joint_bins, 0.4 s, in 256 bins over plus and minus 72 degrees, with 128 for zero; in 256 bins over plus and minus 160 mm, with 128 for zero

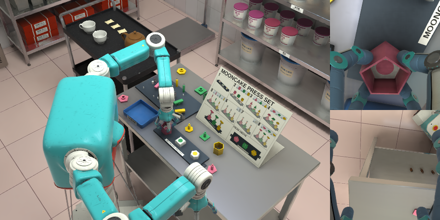R joints 83 85 -65 104 -75 98 128, 431 -391 214, 0 0 -100, 0 100 0, 126, tips 0 -73 123, 72 0 123, 0 72 123, -72 0 123. L joints 88 55 -89 125 -93 74 8, 355 170 45, 0 0 -100, 20 -98 0, 43, tips 0 27 122, 27 0 122, 0 -30 123, -29 0 122. Torso joints 424. Base. Camera 313 -1009 1339, 2 71 -71, 100 -4 -1

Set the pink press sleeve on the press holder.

128 128 128 128 128 128 128 255 128 128 128 128 128 128 128 128 128 128 128 128 129 129 129 128 129 129 128 101 128 138 130 140 130 132 130 113 133 113 130 133 128 128 128 128
